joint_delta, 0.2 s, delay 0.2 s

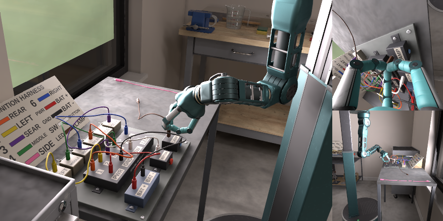R joints -33 -15 123 -62 -100 -73, 374 8 876, 50 -16 -85, -11 96 -25, 0, tips 0 -10 137, 5 3 136, -9 5 138. Torso joints 710. Base. Camera 494 888 1397, -11 -88 -46, -99 9 6

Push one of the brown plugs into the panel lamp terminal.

R508498457511524531499t500513490i485491487m517490485 B500500500
